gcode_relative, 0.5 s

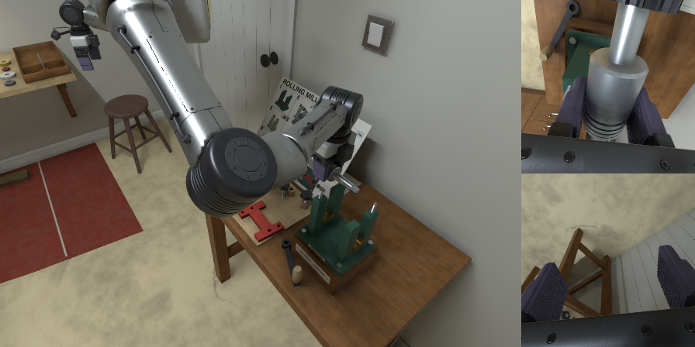R 392 -400 289, 0 0 -100, 0 -100 0, 94. L -344 285 267, 0 0 -100, -87 -49 0, 42. Base. Camera -116 827 767, -9 -73 -67, -99 11 0

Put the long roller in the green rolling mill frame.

T2 G91 G1 X-29.4 Y72.0 Z-20.4 A0.0 B0.0 C0.0 S31.7
